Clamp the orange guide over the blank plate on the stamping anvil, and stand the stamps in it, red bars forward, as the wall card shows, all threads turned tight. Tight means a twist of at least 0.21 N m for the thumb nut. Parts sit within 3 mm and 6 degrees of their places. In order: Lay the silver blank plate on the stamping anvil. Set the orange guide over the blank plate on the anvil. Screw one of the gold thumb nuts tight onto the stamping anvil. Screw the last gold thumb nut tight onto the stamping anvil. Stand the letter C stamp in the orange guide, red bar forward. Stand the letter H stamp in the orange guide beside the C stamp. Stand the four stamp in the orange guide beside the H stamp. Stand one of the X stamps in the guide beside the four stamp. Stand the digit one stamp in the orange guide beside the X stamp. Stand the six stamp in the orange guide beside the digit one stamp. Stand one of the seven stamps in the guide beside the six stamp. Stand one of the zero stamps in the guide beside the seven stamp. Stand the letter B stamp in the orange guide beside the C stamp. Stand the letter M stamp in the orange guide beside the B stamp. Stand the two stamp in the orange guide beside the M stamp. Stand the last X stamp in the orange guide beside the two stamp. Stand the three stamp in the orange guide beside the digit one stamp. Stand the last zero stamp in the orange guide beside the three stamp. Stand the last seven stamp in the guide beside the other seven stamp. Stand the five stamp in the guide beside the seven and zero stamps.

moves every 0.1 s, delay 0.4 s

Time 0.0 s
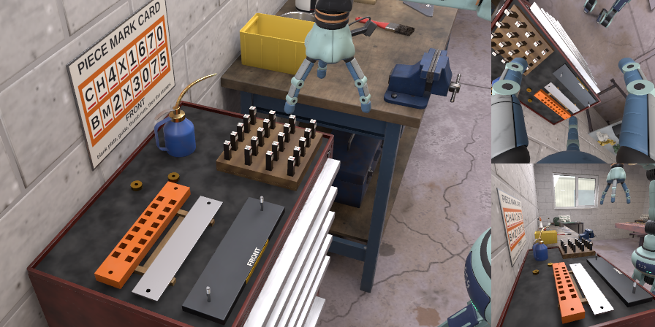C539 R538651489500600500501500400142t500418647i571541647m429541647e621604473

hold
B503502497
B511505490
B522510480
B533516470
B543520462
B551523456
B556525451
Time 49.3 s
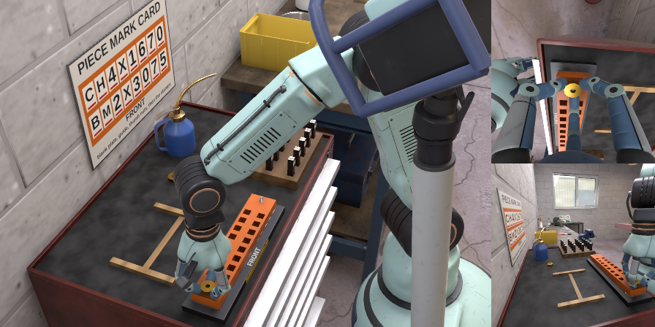C539 R481715426500600500442500581022t500481646i516510646m485511646e550605449

R500499499500560501500
R500499500500556500500
R500499500500535500500
hold
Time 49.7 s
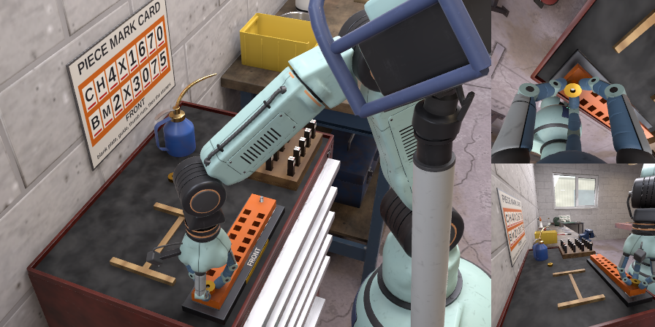C539 R481715426500600500526500596022t500480646i516510646m485511646e550605448

Rt500507497i491496496m508492496
R500499500500500500500t500506498i493498497m506493497
Rt500505498i494498498m505495497
R500499500500497500500t500502499i498499499m502499499
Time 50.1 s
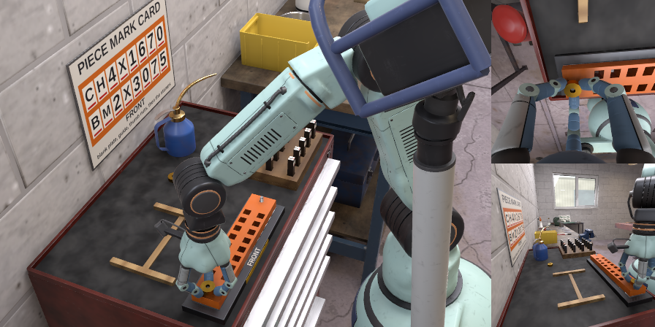C539 R481715426500600501585500553022t500480646i516510646m485511646e550605448

R500499500500491500500t500499500i501500500m500501500
R500499500500471500500t500497500i503501500m498502500
R500500500500451500500t500497500i503501500
R500500500500442500500
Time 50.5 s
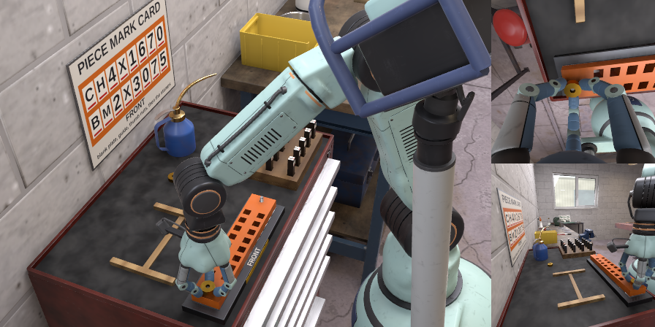C539 R481715426500600501585500552023t500480647i516510646m484511646e550605448

R500500500500442500500
R500500500500440500500i502500500m498500500
R500500500500440500500m498500500
R500500500500440500500t500499500m498500500
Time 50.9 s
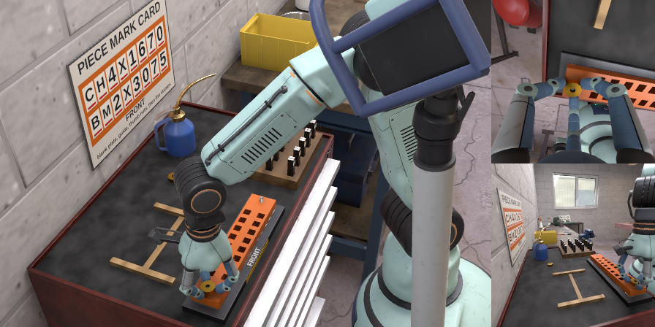C539 R481715426499600501557500582028t500477647i518512646m483512646e551605448

R500500500500441500500m498500500
R500500500501441500500i501501500
R500500500501441500500
R500500500500440500500
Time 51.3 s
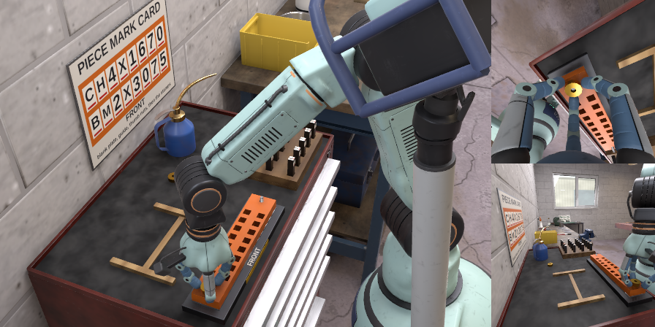C539 R481715426499600500472500596030t500476647i520512646m481512647e551605449

R500500500500440499500
R500500500500441500500
R500500500500441500500
R500500500501441500500
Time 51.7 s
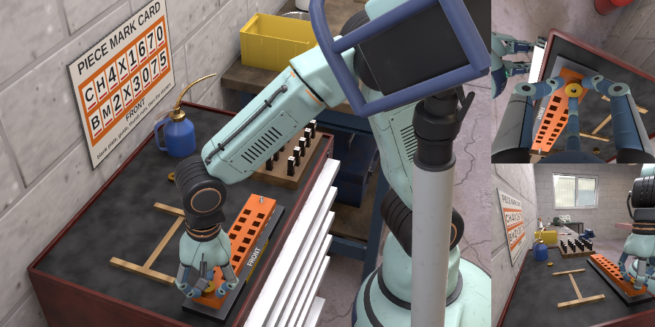C539 R481715426499600500408500538033t500476647i521512646m479512647e551605449

R500500500501440500500
R500500500500441500500
R500500500500440500500
R500500500500441500500
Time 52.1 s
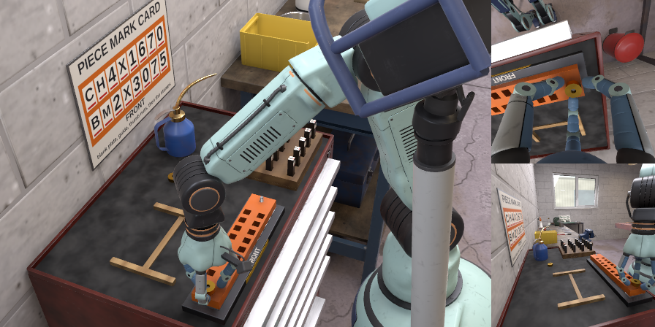C539 R481715426500600499419500442033t500476647i521513646m479512647e550605449

R500500500501440500500
R500500500501441500500
R500500499500441500500
R500500500500440500500
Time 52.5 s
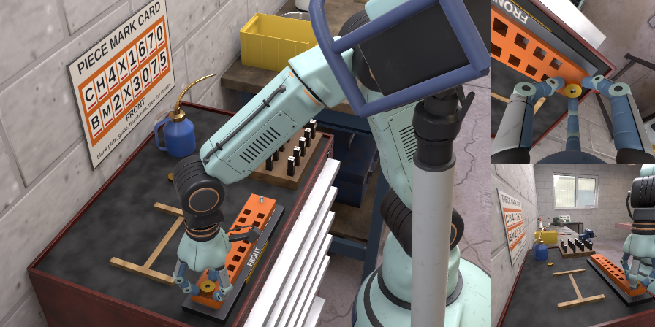C539 R481715426501600500483500401033t500476647i521513646m479512647e550605448

R500500500500441500500
R500500500500441500500
R500500500500444500500
R500500500500466500500
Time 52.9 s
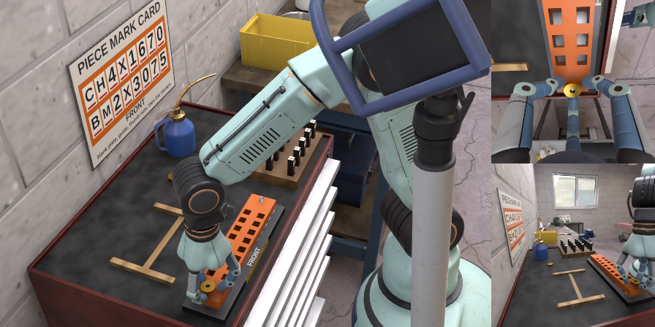C539 R481715426501600500567500426033t500476647i521513646m479512647e550605448

R500500500500488500500
hold
hold
Rt500505500i496498500m504497500
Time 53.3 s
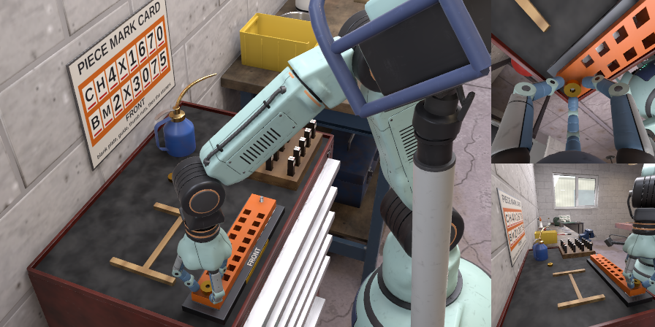C539 R481715426500600501600500504033t500476647i521513646m479512647e550605448

R500500500500501500500
R500500500500503500500t500505500i496498500m504497500
R500500500500509500500t500501500i496497500m505498500
R501500500500528500500i499499500m505498500
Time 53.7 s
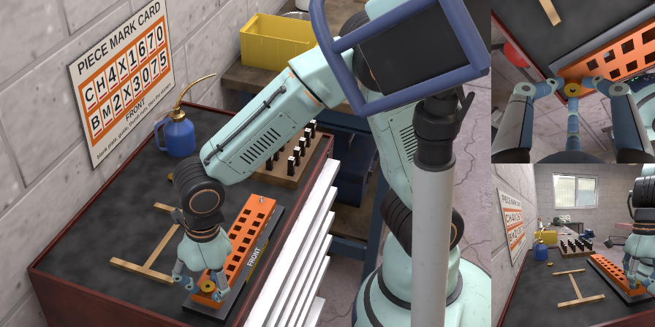C539 R481715426500600501599500514032t500476647i521512646m479512647e550605448

R501500500500548500500t500503499i498499499m502499499
R500500500500557500500t500507497i494497497m505495496
R499501501500559500500t500511496i490494495m509492494
R500500501500560500500t500512495i489493494m510491493
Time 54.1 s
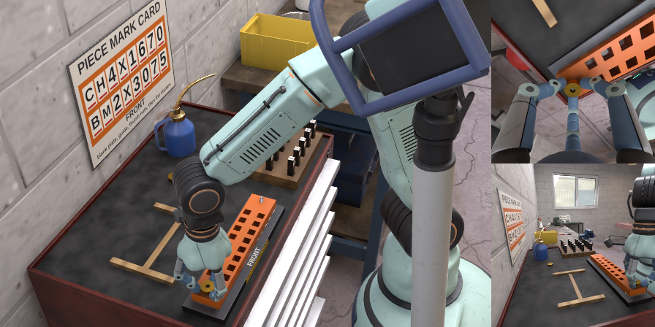C539 R482715426500600501600500494024t500479647i517510647m484510647e550605448

R500500500500559500500m510490494
R500500500500559500500i491493495
R500499501500560500500
R500500501500560500500m510490494
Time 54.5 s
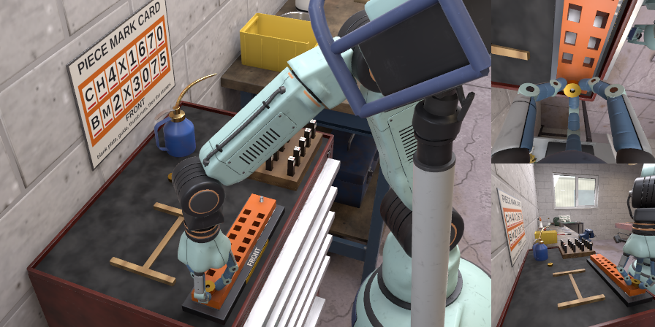C539 R481715426501600500567500426022t500481647i515510646m485511646e550605448

R501500501500559500500
R501499501499559500500
R501499501499559500500
R501499501500560500500
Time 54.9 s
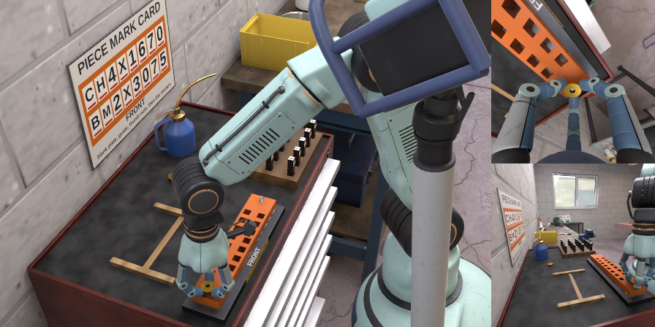C539 R481715426501600500484500401021t500481646i515510645m485511646e550605448

R501500501500560500500i492492495m510489494
R502500500500559500500
R502499500500560500500
R502499500499559500500
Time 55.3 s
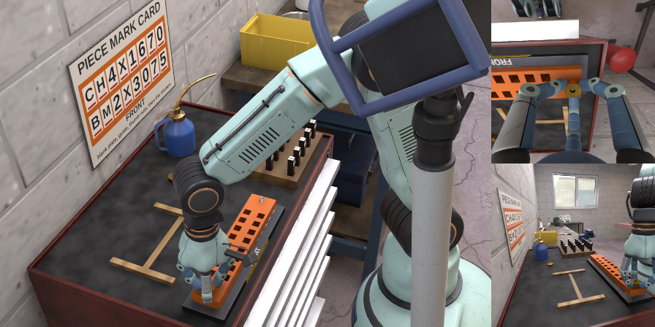C539 R481715426500600499413500451021t500481646i515510646m485511646e550605448

R502499500499559500500
R502499500500560500500m509488493
R501499500500560500500
R501499499500560500500
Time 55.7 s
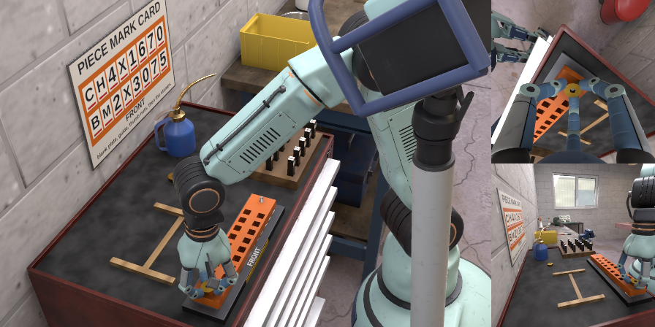C539 R481715426500600500407500537021t500481646i515510646m485511646e550605448

R501499499500560500500
R501499499500559500500
R501499499500560500500m508488494
R501499499500560500500
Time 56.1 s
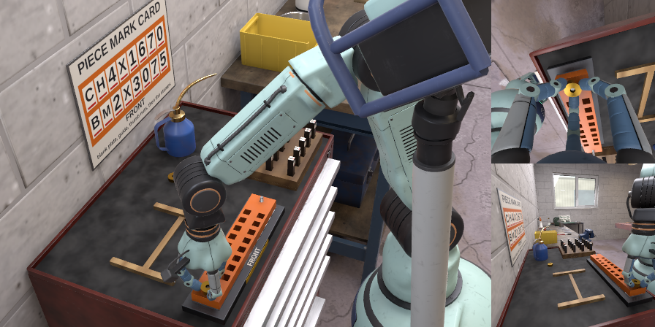C539 R481715426499600500472500596021t500481646i516510646m485510646e551605449

R500499499500556500500
R500499499500535500500
R500499499500513501500
hold
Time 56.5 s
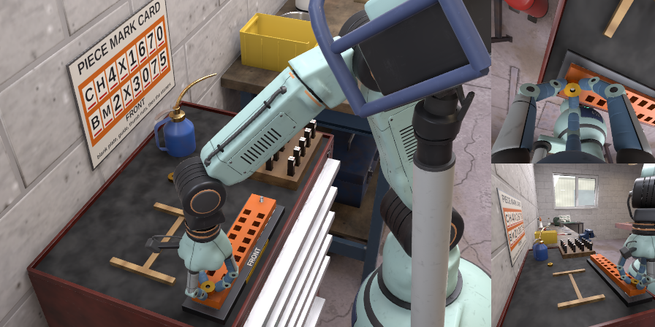C539 R481715426500600501557500582021t500481647i516509646m485510646e550605448

R500499500500500500500
Rt500508497i494495497m506493496
R500499499500497500500t500503499i498498499m502497499
R500499499500491500500t500499500i501501500m499501500
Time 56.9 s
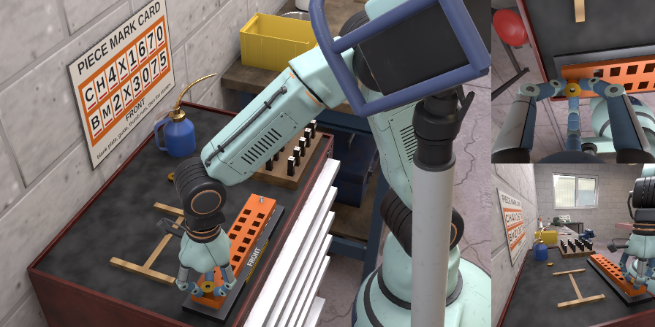C539 R482716426499600501586500551021t500480647i516509646m485510646e550605448

R500499500500473500500t500497500i503501500m497501500
R500499500500454500500t500496500i504501500m497502500
R500500500500446500500
R500500500500446500500
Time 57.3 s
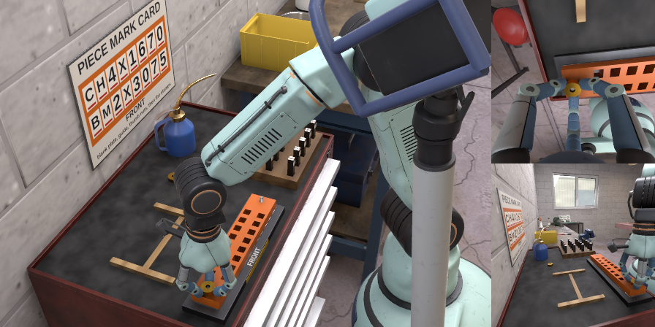C539 R481715426499600501584500554022t500480647i516510646m484510646e550605448

R500500500500445500500m498501500
R500500500500445500500
R500500500501445500500i501501500m498500500
R500500500501445500500
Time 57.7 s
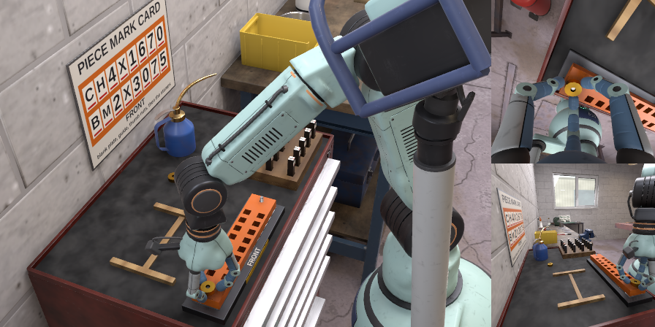C539 R481715426499600500531500595030t500476647i520511646m481512646e551605449

R500500500500445500500
R500500500500445499500
R500500500500444500500
R500500500500445500500
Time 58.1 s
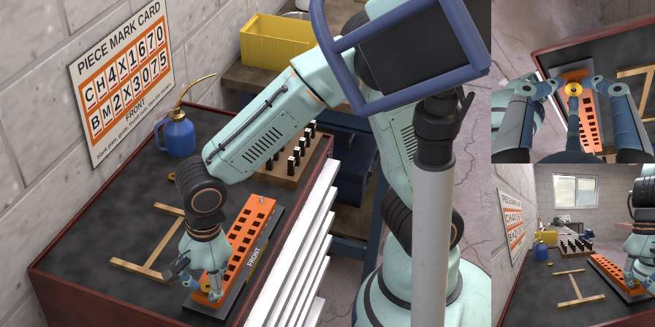C539 R481715426499600500451500587032t500476647i520512646m480512646e551605449

R500500500500444500500
R500500500501444500500
R500500500501446500500
R500500500500445500500
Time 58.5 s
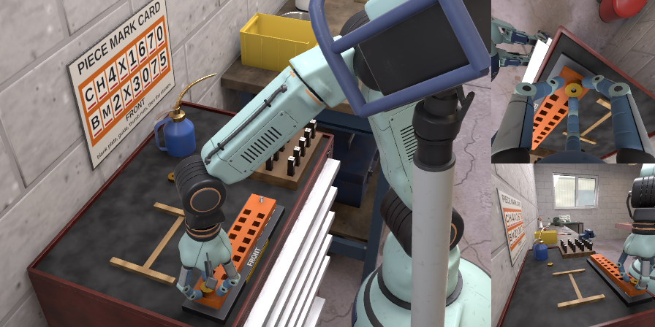C539 R482715426500600499401500512033t500476647i521512646m479512646e551605449

R500500500500445499500
R500500500501444500500
R500501500500445500500
R500500500500444500500
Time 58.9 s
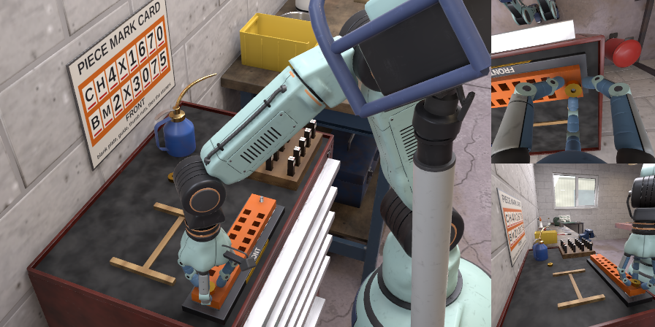C539 R481715426500600499418500443033t500476647i521512646m479512646e551605449

R500500500500445500500
R500500500500444500500
R500500500501445500500
R500500500501445500500
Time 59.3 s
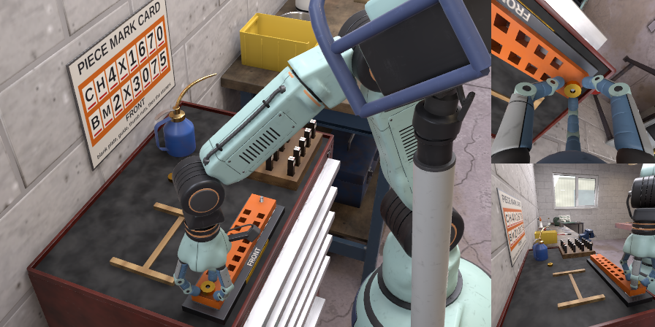C539 R482715426501600500497500400033t500476647i521512646m479512646e550605448

R500500500500445500500
R500500500500445500500
R500500500500445500500
R500500500500449500500
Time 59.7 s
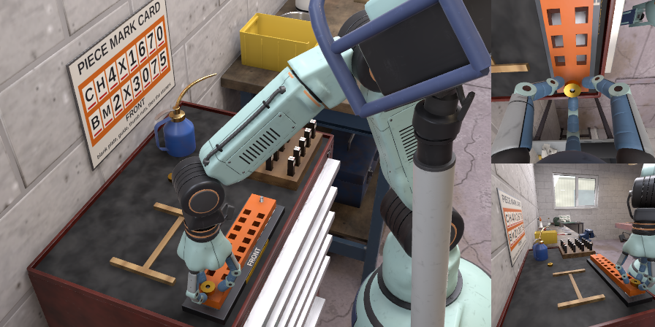C539 R482715426501600501566500424033t500476647i521512646m479512646e550605448

R500500500500468500500
R500500500500489500500
hold
hold
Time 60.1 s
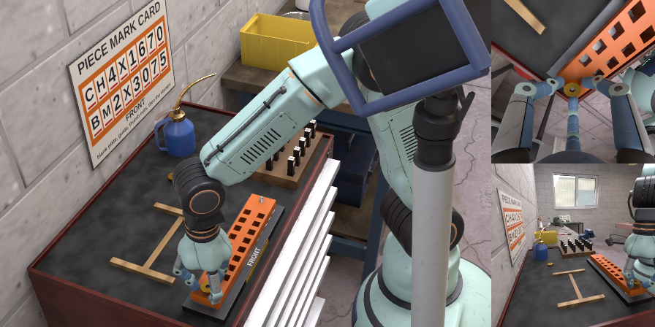C539 R481715426500600501600500497033t500476647i521512646m479512646e550605448

Rt500506499i497498500m504498500
R500500500500501500500
R500500500500503500500m504498500
R500500500500509500500t500499500i497498500m504498500
R501500500500527500500t500499500i497498500m504498500
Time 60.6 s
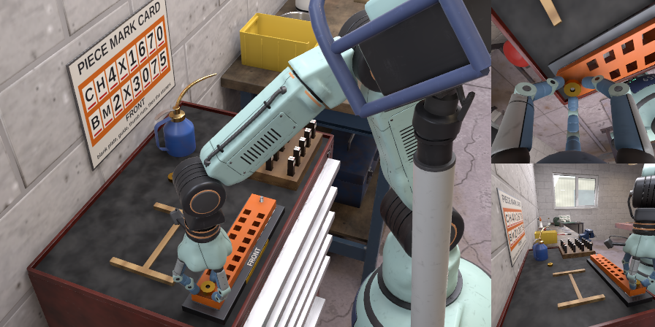C539 R481715426500600501599500516032t500476647i521512646m479512646e550605448

R501500500500545500500t500501500i501500500m500499500
R500500500500553500500t500511496i490494495m510493494
R499500500500555500500t500520491i479488487m521486486
R499500501500556500500t500525486i473485481m529482478
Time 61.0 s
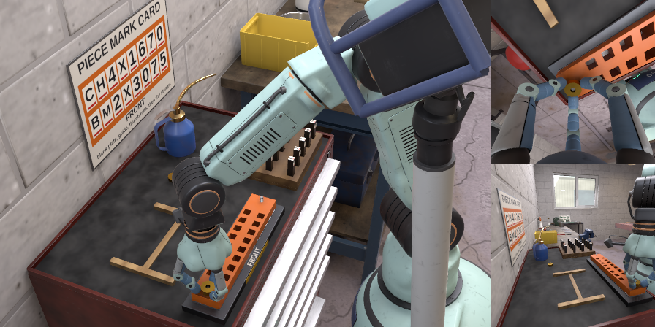C539 R481715426500600501600500503025t500478647i518510646m483510647e550605448

R500499501500556500500m527482479
R500499500500556500500t500523487m527481479
R500499500500555500500
R501499501500555501500m526481480
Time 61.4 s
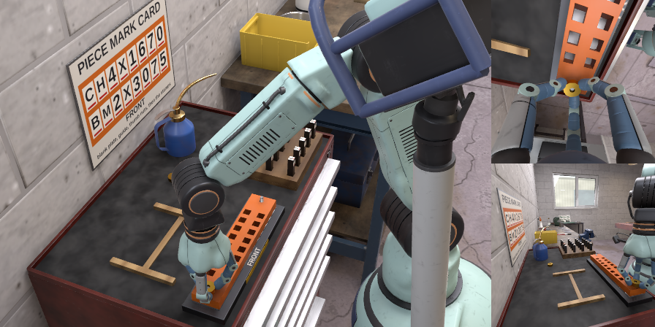C539 R481715426501600501573500431020t500481646i515509645m486511646e550605448

R501499501500555501500
R501499501499555500500
R501499501499555500500
R501499501500556500500
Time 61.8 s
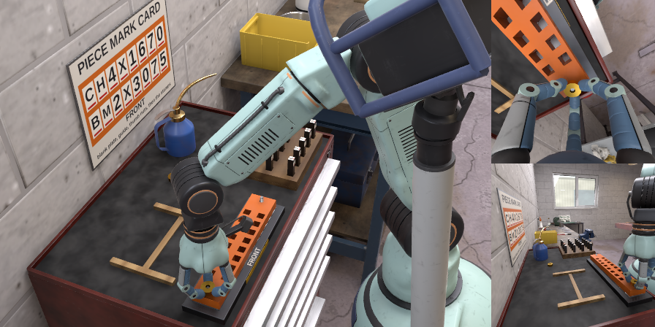C539 R481716426501600500497500400020t500481646i514510645m486511646e550605448

R501499501500555500500
R501499501499555500500
R502499501499554500500
R502499500500543500500i476484483m525480480
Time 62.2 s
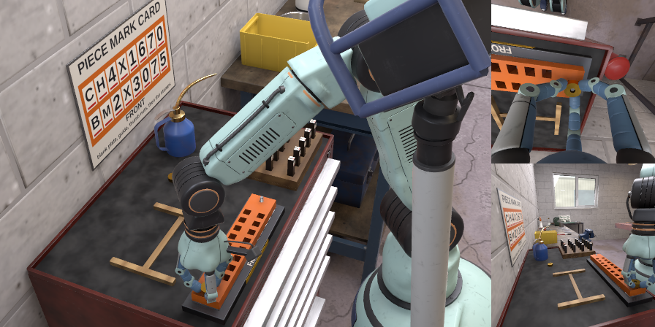C539 R481716426500600499424500435020t500482646i514510645m486511646e550605448

R502498500500533499500
R502498500500529500500
R502499500500528500500
R502499500500527500500
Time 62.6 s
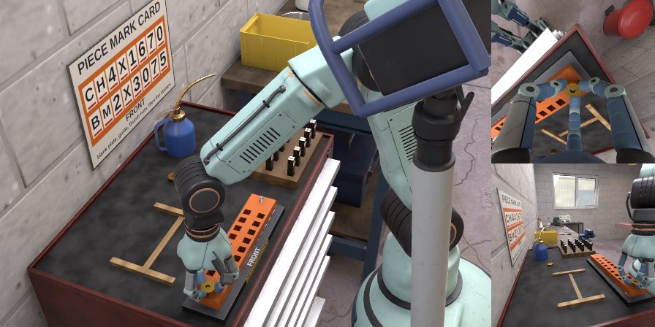C539 R481716426500600499400500509020t500482646i514510645m486511646e550605449

R501498500500527500500
R502498500500527500500
R502499500500528500500
R501499500500528500500
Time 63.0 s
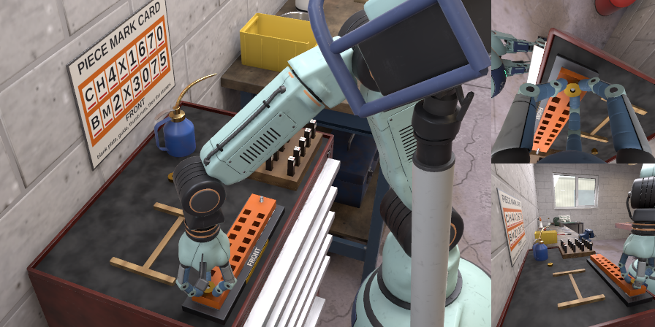C539 R481716426500600499414500551020t500482646i514510645m486511646e550605449

R501498499500527500500i475484482m524479480
R501498499500527500500
R501499499500527500500
R501499499500527500500
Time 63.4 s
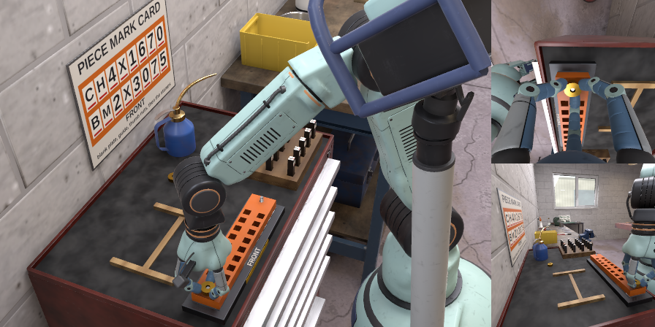C539 R481716426499600500442500582020t500481646i515509645m487511645e550605449

R501498499500528500500i474486482m523478481
R501498499500528500500
R500498499500527500500i472487482m521476481
R500498499500520500500
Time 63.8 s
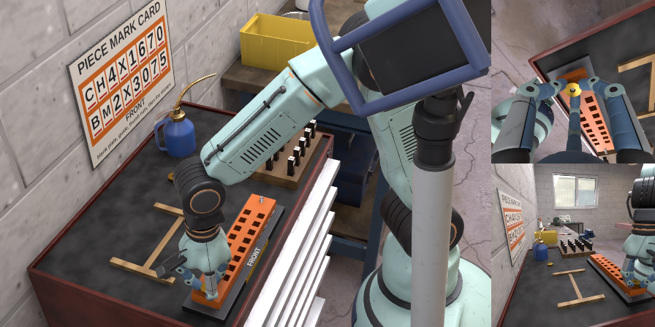C539 R481716426500600500479500598020t500481646i515508645m487512645e550605448

R500498499500513501500
R500499499500510501500i471488481m520475481
R500498500500510500500
R500500500500500500500i470490481m519474481
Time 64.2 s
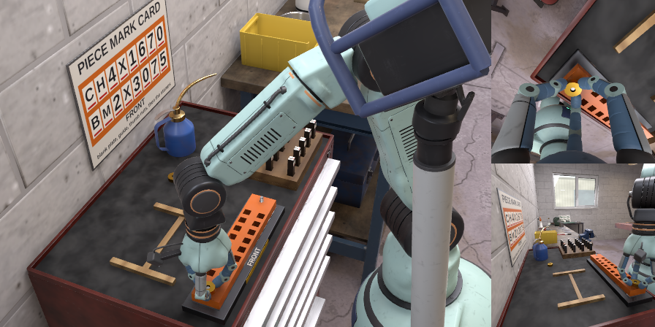C539 R481716426500600500519500598020t500481646i517507645m489513645e550605448

hold
hold
Ri470490481m518474481
hold
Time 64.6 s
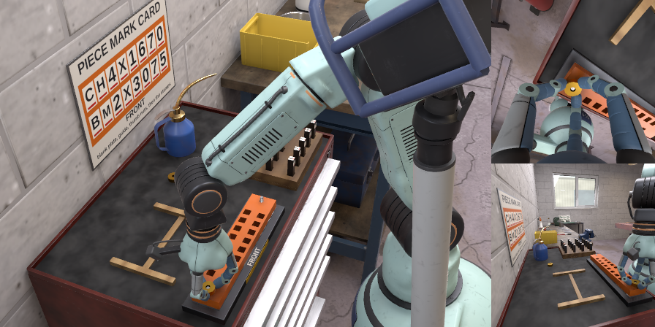C539 R482716426499600501531500595020t500481646i517507645m489513645e551605448

Rt500521489i474489484m519477483
R500500499500500500500t500510496i487496494m508488494
Rt500499500i500500501m499500500
Rt500497500i502501500m498501500
R500499500t500496500i503502500m496502500
R500494500t500492500i507505500m489503500
R500487500t500492500i507507500m487503500
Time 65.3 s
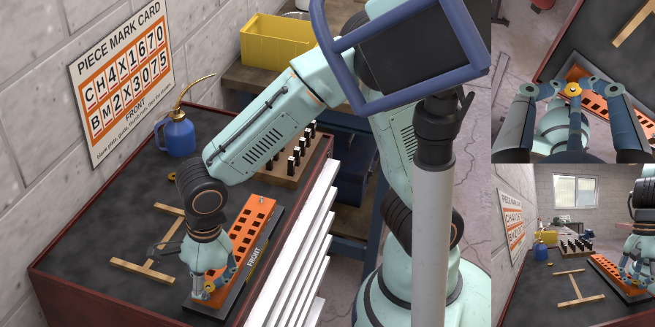C539 R482716426499600500527500596021t500481646i517508645m489513645e551605448

R499485506t500495501i505505501m491500501
R496488514500499500500t500499500
R492494526500490500500
R489499538500478500500
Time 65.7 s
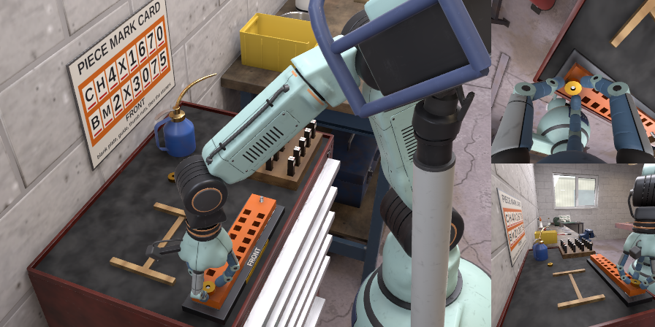C539 R481714426499600500527500596033t500474646i522511646m482515646e551605449

R487502546501468500500i499500500
R486502550501461500500
R485502551501456500500
R485503552501453500500
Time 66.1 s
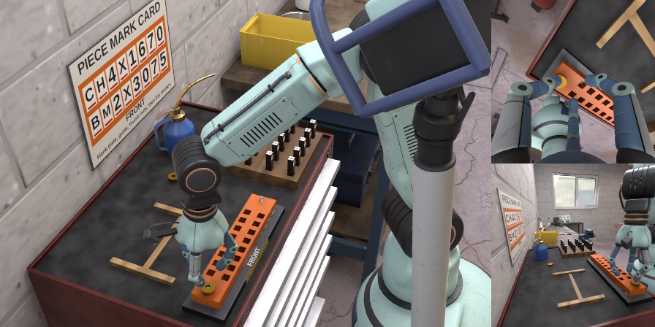C539 R479710434499600500517500599042t500471646i526515647m475515646e554604450

R486502551502452500500
R486502552502451500500
R485502551501451500500
R485503551501451500500
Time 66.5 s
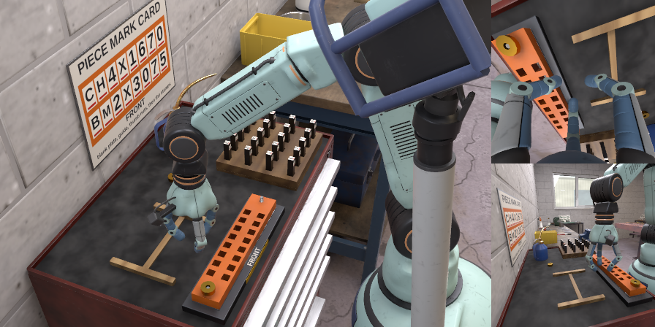C539 R472710455499600499458501591042t500472646i525515647m475515646e550605454

R485503552502452500500
R486502551502454500500
R486502551501457500500
R485503551501461500500
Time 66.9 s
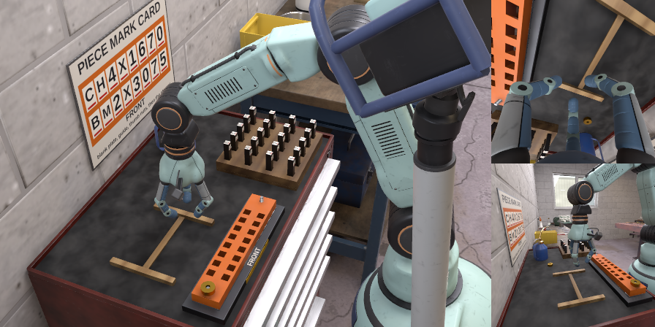C539 R466711478499600499408500540042t500472646i525515647m475515646e542609459

R486504548501472500500
R487506546501484500500
R490512534501493500500
R494518522
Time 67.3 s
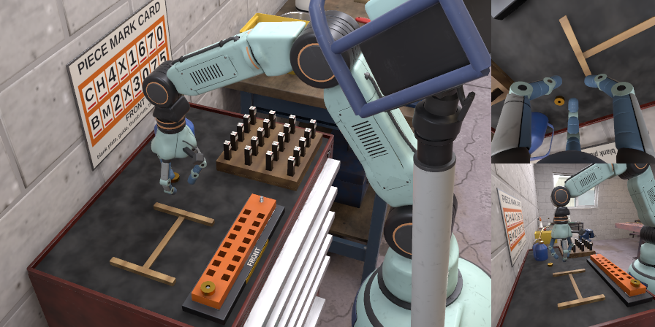C539 R458712503500600499405500468042t500472646i525515647m475515646e531617470

R497517510501500501500
R499514504
R500508500
R500504500
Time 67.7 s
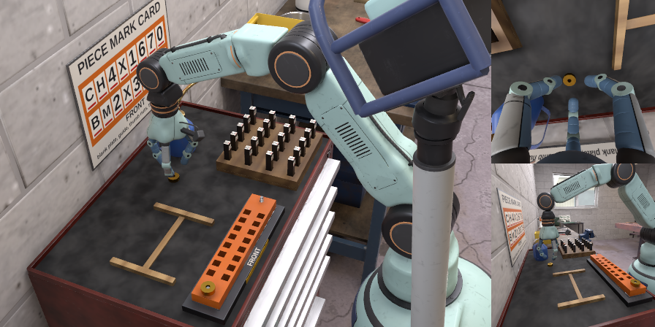C539 R453717518501600499411500454042t500472646i525515647m475515646e524625479

hold
R500500500
hold
hold
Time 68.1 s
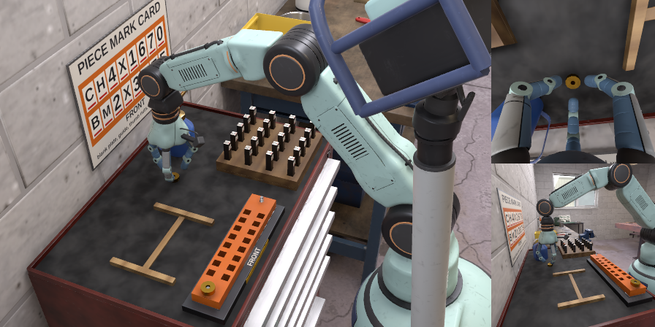C539 R453721519500600500411500454042t500472646i525515647m475515646e523626479

R499504500
R499508500500500499500
R499511500
R500511500
R500510500
R500507500
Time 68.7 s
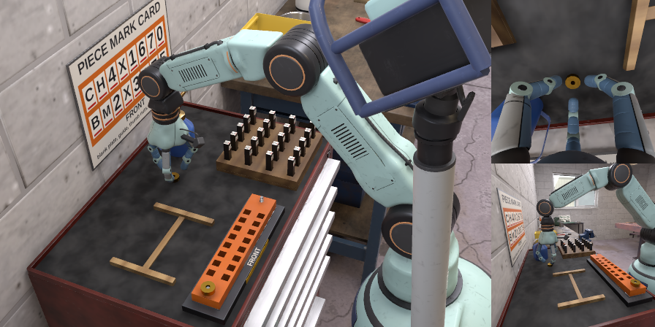C539 R453722519500600500411500454042t500472646i525515647m475515646e523627480

hold
hold
hold
Rt500504500i496497500m504497500
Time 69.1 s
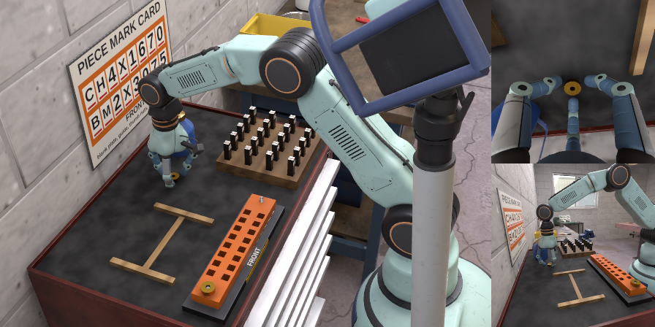C539 R453727519501600500411500454042t500472646i525515647m475515646e521628480

hold
Rt500504500i496497500m504497500
Rt500504500i495497500m504497500
Rt500504500i495498500m504497500
Rt500504500i495498500m504498500
